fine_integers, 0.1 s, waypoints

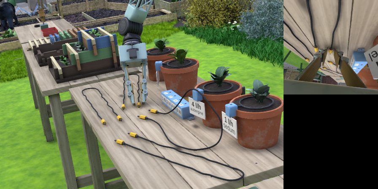R 920 -88 29, 19 60 -78, -95 30 0, 30. Base. Camera 1407 1618 686, -27 -90 -34, -94 32 -12
92001,-8776,2884,-14981,20506,5305,3018,0,0,0

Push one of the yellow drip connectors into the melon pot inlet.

91998,-8796,2834,-14939,20563,5160,2007,2,-110,0
